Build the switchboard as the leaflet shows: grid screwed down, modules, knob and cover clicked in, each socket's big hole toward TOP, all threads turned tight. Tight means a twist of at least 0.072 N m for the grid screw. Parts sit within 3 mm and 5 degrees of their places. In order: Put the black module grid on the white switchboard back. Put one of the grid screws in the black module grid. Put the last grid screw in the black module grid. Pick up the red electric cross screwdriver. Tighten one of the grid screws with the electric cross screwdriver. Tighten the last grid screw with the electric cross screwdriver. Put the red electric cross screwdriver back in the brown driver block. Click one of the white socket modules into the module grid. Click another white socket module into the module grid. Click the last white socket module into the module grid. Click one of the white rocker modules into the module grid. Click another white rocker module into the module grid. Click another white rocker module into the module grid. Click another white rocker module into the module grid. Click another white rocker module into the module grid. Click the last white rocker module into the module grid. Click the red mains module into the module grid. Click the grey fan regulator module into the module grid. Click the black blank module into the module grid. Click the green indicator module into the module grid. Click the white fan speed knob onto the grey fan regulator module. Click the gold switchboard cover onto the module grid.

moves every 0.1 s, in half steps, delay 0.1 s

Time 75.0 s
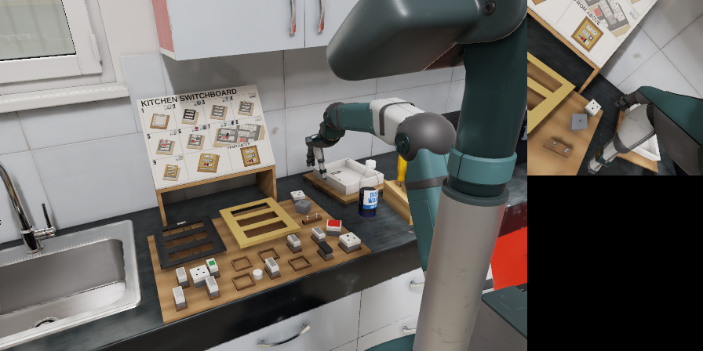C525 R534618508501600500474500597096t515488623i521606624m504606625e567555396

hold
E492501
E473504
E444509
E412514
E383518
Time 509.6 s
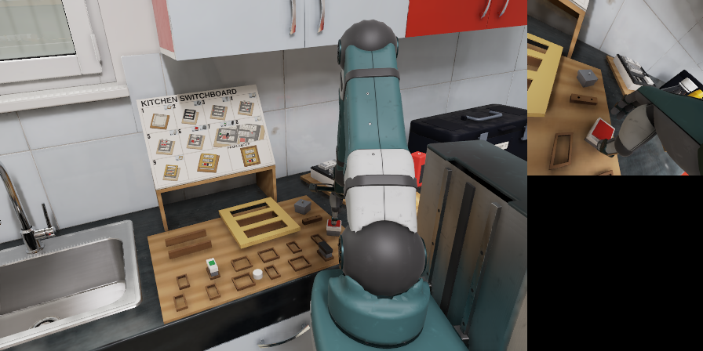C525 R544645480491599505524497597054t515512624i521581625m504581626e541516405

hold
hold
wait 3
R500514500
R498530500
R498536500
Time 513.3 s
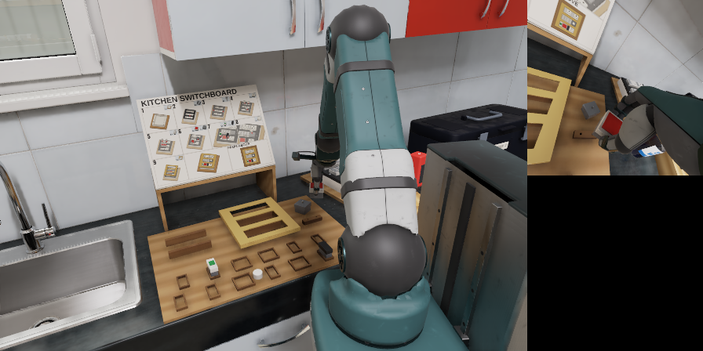C525 R530624494491599504513497599040t515518624i521573625m504574625e534511400

R437456559502490500500
R450466546502492500500
R464476533
R482488516500498500500
R493496504
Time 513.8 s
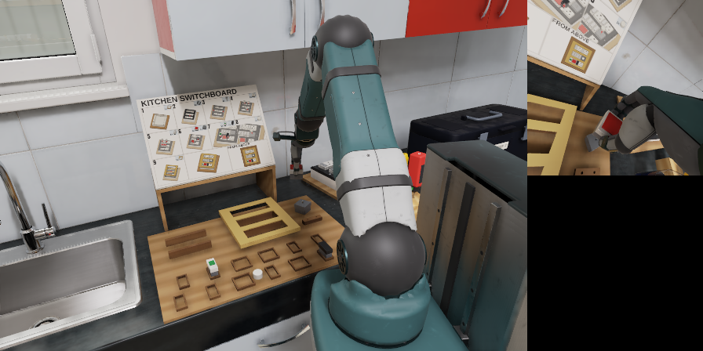C525 R516614507490599504505497600040t515518624i521573625m504574625e530514403

R498498500502500500500
hold
hold
hold
hold
R500500500 B499500504
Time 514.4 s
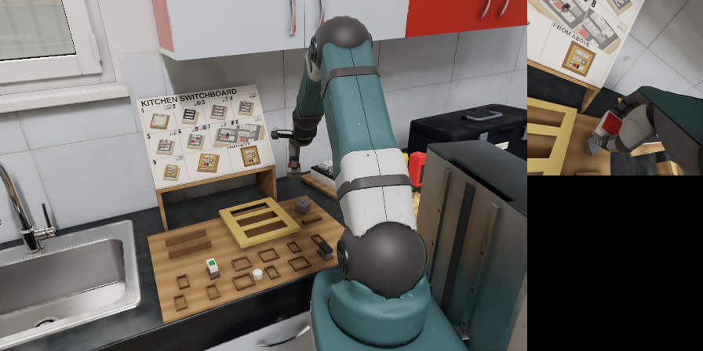C525 R515614508490599504505496600040t515518624i521573625m504574625e529514403

B498500516
B495500534
R498500500 B493500550
R498500499 B491500561
R498500499 B490499567
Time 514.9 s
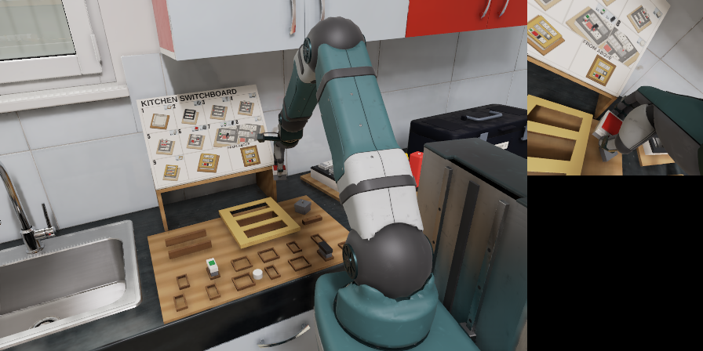C525 R500614504489599503494496600040t515518624i521573625m504574625e526514402

B490499567
B491499561
B493500549
B495500535
R500498500 B497500517
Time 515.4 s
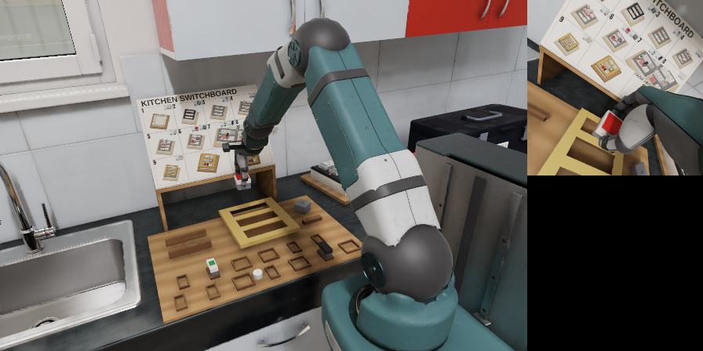C525 R472614490489599501473496596040t515518624i521573625m504574625e519514396

R502498501
hold
hold
hold
B499500500
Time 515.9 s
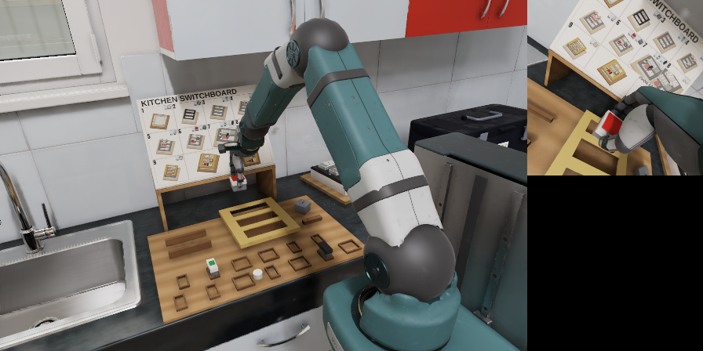C525 R471614489489599500471496596040t515518624i521573625m504574625e519514395

B495500501
B489500501
B481500500
B474500500
B468500501
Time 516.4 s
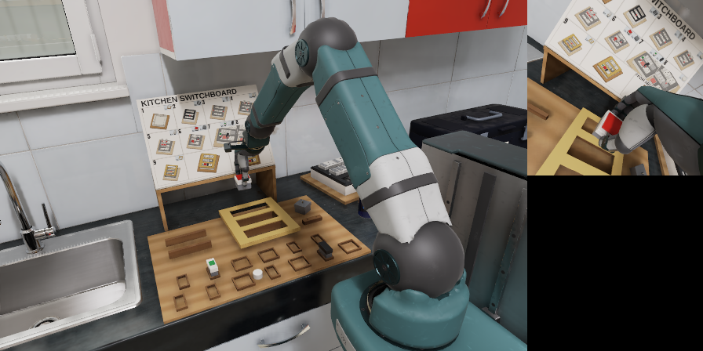C525 R476614491489599500471496596040t515518624i521573625m504574625e523514397

B462500501
Rt500514497i500492499m500496499 B456500501
B450500501
B445500501
B440500501
